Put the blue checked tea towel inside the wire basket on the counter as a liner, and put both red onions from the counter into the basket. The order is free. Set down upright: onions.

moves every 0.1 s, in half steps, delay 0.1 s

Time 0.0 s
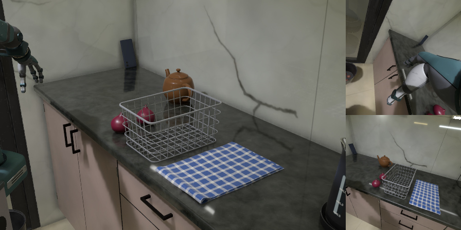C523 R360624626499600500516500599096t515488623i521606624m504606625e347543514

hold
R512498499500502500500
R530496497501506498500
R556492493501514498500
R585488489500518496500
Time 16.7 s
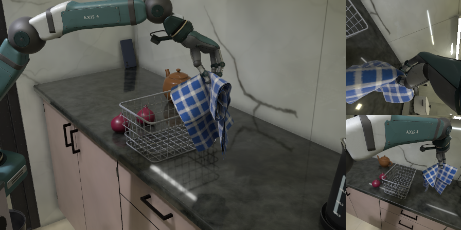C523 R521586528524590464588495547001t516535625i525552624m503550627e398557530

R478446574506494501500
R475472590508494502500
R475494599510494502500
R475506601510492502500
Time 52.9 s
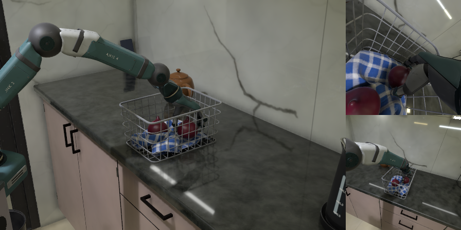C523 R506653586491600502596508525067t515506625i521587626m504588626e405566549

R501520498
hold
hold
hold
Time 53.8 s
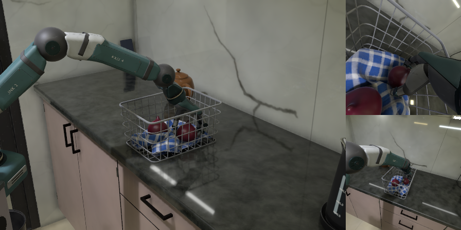C523 R506656586485599502596514523069t515505625i522588626m504588626e408568549

Rt500497500
hold
R500498500m500502500
R500482500i500501500m500501500
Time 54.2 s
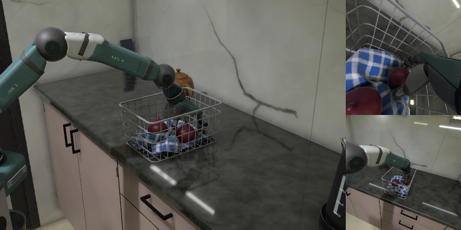C523 R506656586485599502596514523076t515501625i522591626m504592626e408568549

R497462501t500501500
R495442502500500500500
R489428504500498500500t501500500
R476424509498492499500t500499500i500501500
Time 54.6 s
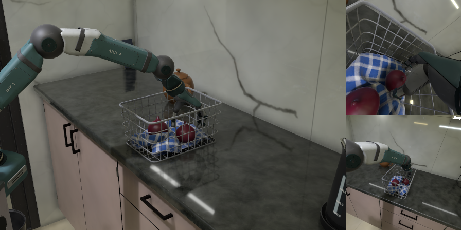C523 R505647586485599502596514523076t515502625i522592626m504593626e406566549

R461430513495486497500
R451456515491476496500
R451480515487470494500
R455496516487468494500
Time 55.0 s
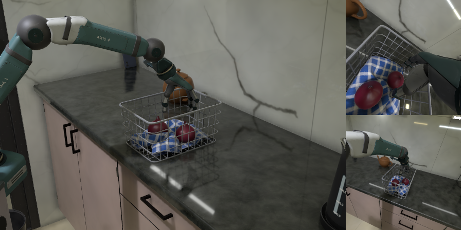C523 R497635588488599495593513535077t515501625i522592626m504593626e398559548

R455498516487468494500
R453500515487468494500
R456500514487470494500
R455500516487470494500
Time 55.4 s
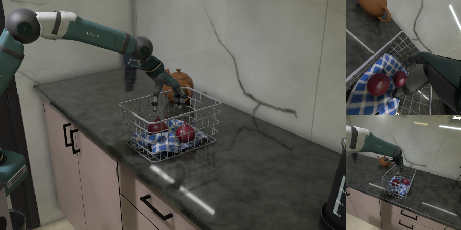C523 R488635590496599484583513554077t515501625i522592626m504593626e390554547

R457500515487470494500
R465500512491476496500
R476500509493484497500
R489500504496492498500
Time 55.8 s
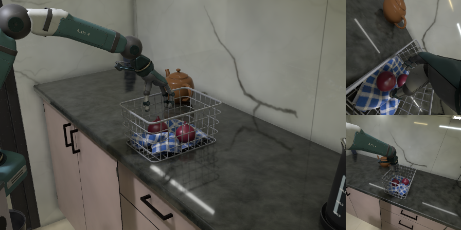C523 R480634593504597476572514568077t515501625i522592626m504593626e384551547

hold
R499500502
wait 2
R500502500t500498500i499502500m500502500
R500514500t500494500i499506500m500506500
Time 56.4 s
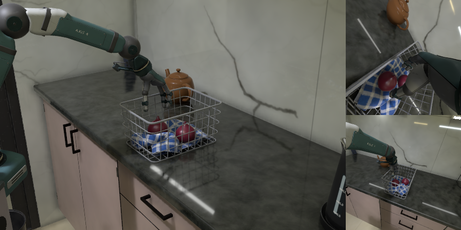C523 R479635593505597475570514570078t515500625i521593626m504593626e383551547

R498530499t500495500
R499546497
R500558496
R502560492500502500500
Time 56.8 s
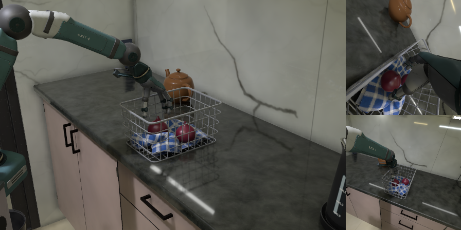C523 R479642593505597475570514570088t515495624i521599626m504598626e385552548

R502556487
R503546488501502498500
R502534490501502498500
R500520496
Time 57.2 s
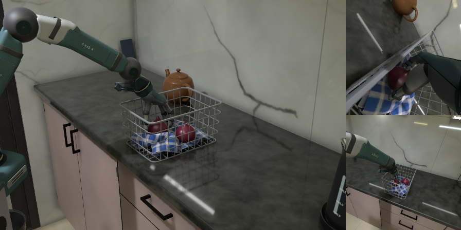C523 R479653591505597475571514569089t515495624i521599626m504598626e389554549

hold
R500500500
hold
Rt500506500i500495500m500495500
Rt500512500i500489500m500489500
Rt500511500i500490500m500489500
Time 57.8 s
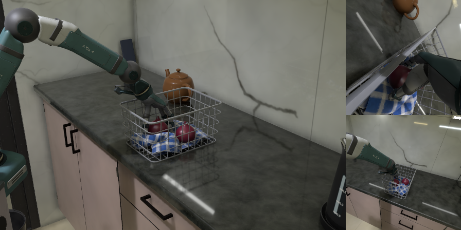C523 R479654590505597475571514569086t515497625i521597626m504597626e390554549

Rt500510500i500490500m500488500
Rt500501500i500503500m500488500
Rt500504500i500499500m500499499
Rt500509500i500496500m500499499
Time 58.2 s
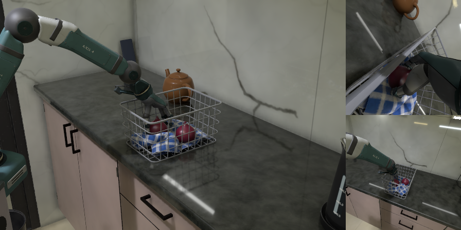C523 R479654590505597475571514569068t516505625i521588626m504586626e390554549

Rt500514500i500492500m500498499
R500498500t500513500i500493500
R500488500504506502500i500493500m500495500
R500478500506512501500
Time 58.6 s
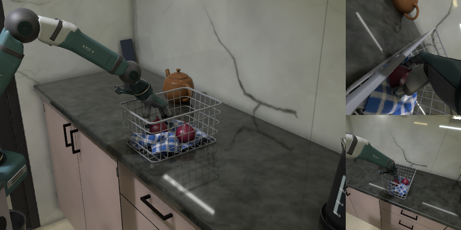C523 R479654590505597475571514569067t516506625i521588626m504588625e390554549

R499482502513520502500
R498492504517528501500
R498498504521532503500
R499500502521532503500
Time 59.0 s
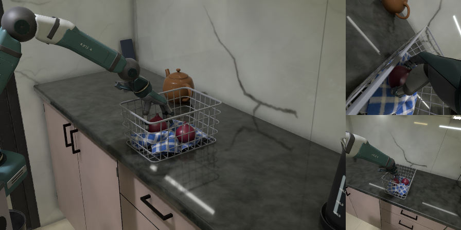C523 R479651591501599483580509559066t516507625i521588626m504587626e388553548

R499500502521530503500
R499500502521530503500
R497500501521530503500
R497500501521530503500
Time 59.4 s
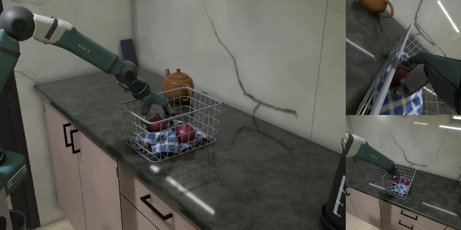C523 R479652592496600499592504540066t516507625i521588626m504587626e387552547

R499498502522530504500
R497502501521528503500
R497510501517522501500
R497520501511514501500
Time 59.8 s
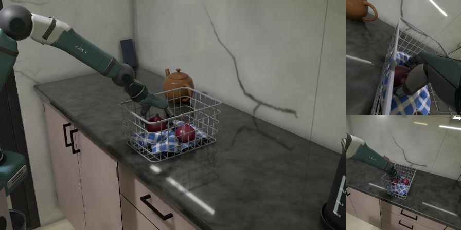C523 R478652593495599516598502519066t515506625i521588626m504587626e386552546

R500516500
hold
hold
hold
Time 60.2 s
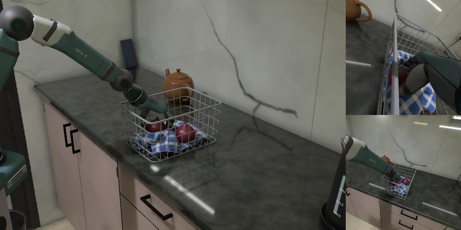C523 R478655593496598521599501513066t515506625i521588626m504587626e386552547

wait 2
Rt500508500i500495500m500497500
Rt500502500i500499500m500499500
Rt500498500i500502500m500502500
Rt500497500i500504500m500504500
Rt500497500m500504500
hold
R500496500t500498500m500502500
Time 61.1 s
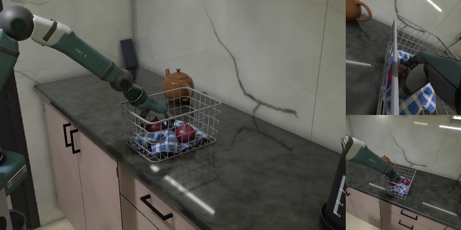C523 R478655593496598520599501514073t515503625i521591626m504591626e386552547

R500482500t500498500
R500464500
R503446499i500501500
R508432497500502500500
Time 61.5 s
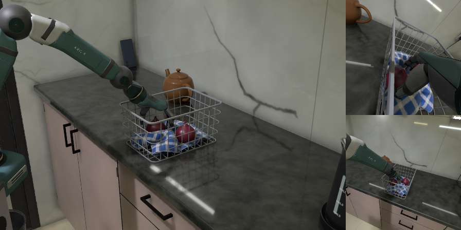C523 R478651593496598520599501514077t515501625i521592626m504593626e385551546

R522424491501504498500
R537432482500504496500
R555460473501504489500
R566488467500504482500
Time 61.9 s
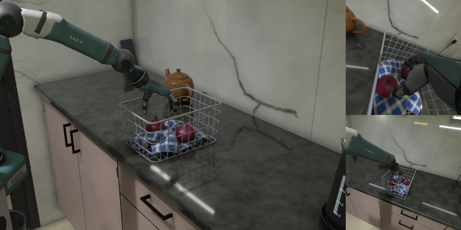C523 R483636591498598521599499512077t515501625i521593626m504593626e381549543

R571504463499502478500
R565508466499502479500
R550508473499502484500
R534504480499502488500
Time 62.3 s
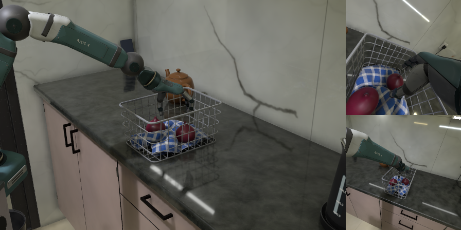C523 R497635585511597520599486510077t515501625i521593626m504593626e387552543

R517502488
hold
hold
R500514500t500497500i500503500m501503500
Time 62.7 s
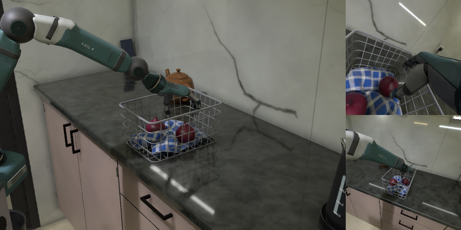C523 R502636582516597520598481509077t515501625i521593626m504593626e389553542

R499530502t500494500i500506500m501506500
R500548504500500500500
R502556505
R506560507
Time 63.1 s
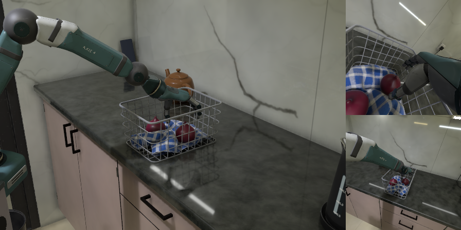C523 R502642582516597520598481509088t515496625i521598626m504598626e392554543

R506556510500498500500
R506546510
R505536509
R503520504
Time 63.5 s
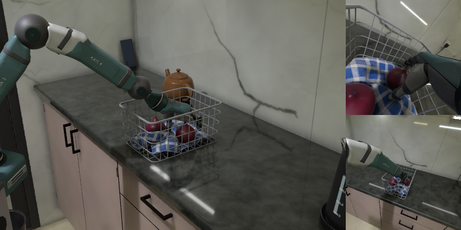C523 R503653584516597520598482510089t515495625i521599626m504599626e398558545

R502506501
R500500500
Rt500501500
Rt500506500i500495500m500495500
Rt500511500i500489500m500489500
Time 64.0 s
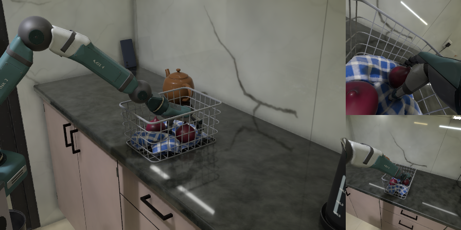C523 R504656585516597520598482510089t515495625i521599626m504599626e399560546

Rt500511500i500489500m500489500
Rt500511500i500490500m500489500
Rt500511500i500489500m500502500
Rt500501500i500500499m500499499
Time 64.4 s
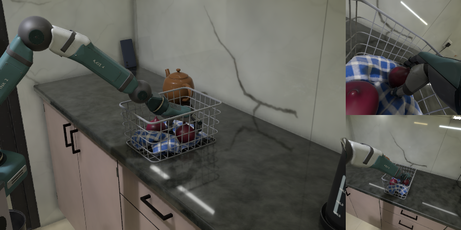C523 R504656585516597520598481510068t515505625i521587626m504588626e399560546

Rt500506500i500498500m500497499
Rt500511500i499495500m500495499
R500498500t500513500i499493500m500495500
R500490500496498505500i500493500m500495500
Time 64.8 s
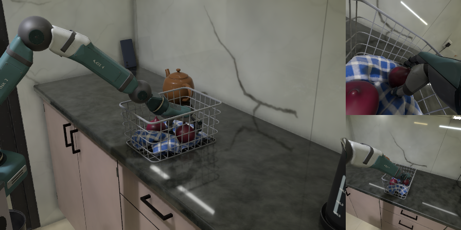C523 R503656585516597520598482510066t515506625i521586625m504588625e399560546

R499482497491496509500
R499482497486492516500i500493500
R497490496482490525500
R497496496480488528500
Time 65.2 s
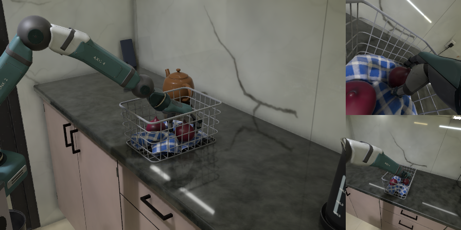C523 R503653584509598515598489514066t515506625i521586625m504588626e399559546

R496500494481486526500
R496506494486490520500
R497516496491494514500
R498514499
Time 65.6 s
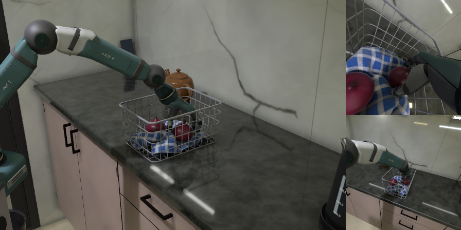C523 R501654583490599502597509523066t515506625i521586625m504588626e403563547

hold
hold
hold
hold
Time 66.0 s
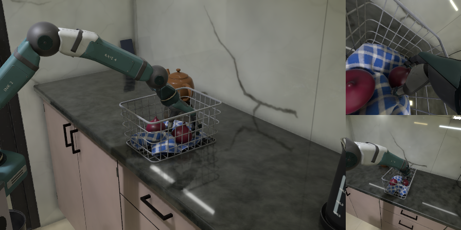C523 R501656582487599501596512524066t515506625i521586625m504588626e404564547

R500500500t500508500i499496500m500497500
Rt500501500i500502500m500501500
Rt500495500i500506500m500504500
Rt500494500i500507500m500505500
hold
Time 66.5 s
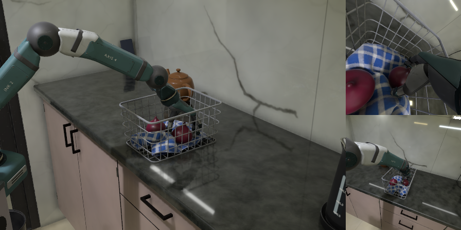C523 R501656582487599501596512524072t515504625i521590626m504591626e404564547

R500498500i500502500
R500484500t500499500
R500466500m500499500
R500446500
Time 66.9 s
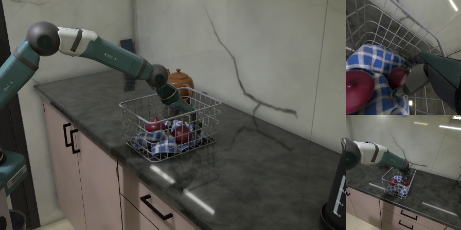C523 R501654582487599501596512524078t515500625i521593626m504593626e404564547

R500432500
R500416500t500501500
R500406500
R500400500
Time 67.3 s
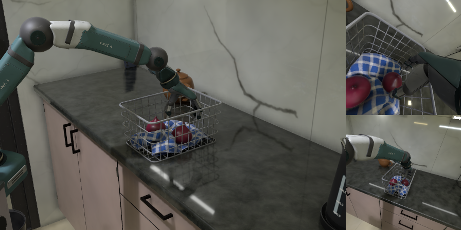C523 R501638582487599501596512524078t515501625i521593626m504593626e400560546

R496402500
R485402495
R469406490
R450418483
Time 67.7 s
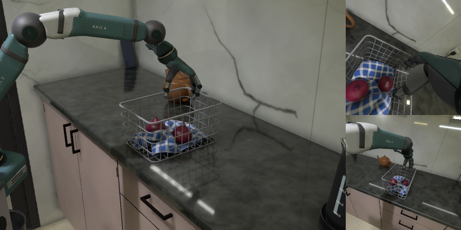C523 R499617582487599501596512524077t515501625i521593626m504592626e395557545

R433434477
R424450473
R426462474
R441474481
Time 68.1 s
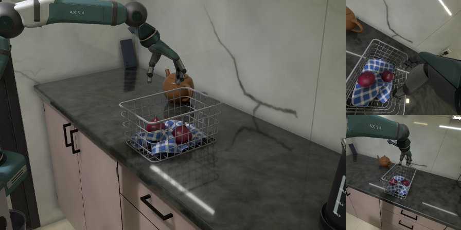C523 R485604577488599501596512524077t515501625i521593626m504592626e382549540

R459482488
R479492492
hold
R500500500
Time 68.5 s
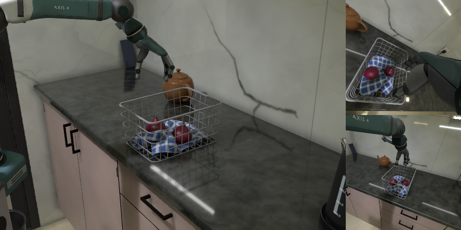C523 R478601574488599501596512524077t515501625i521593626m504592626e372545538

hold
hold
hold
hold
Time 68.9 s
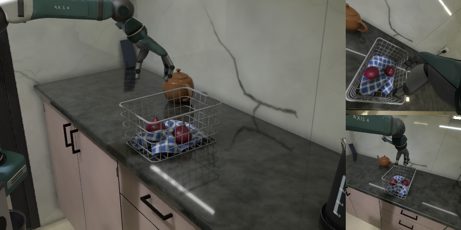C523 R478601574487599501596512524077t515501625i521593626m504592626e373545538

hold
hold
hold
hold
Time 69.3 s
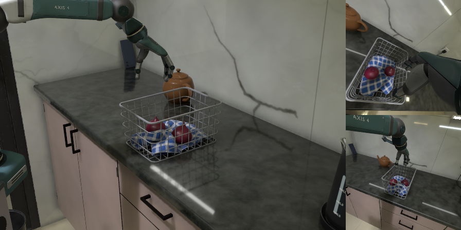C523 R478601574487599500596512524077t515501625i521593626m504592626e373545538

done
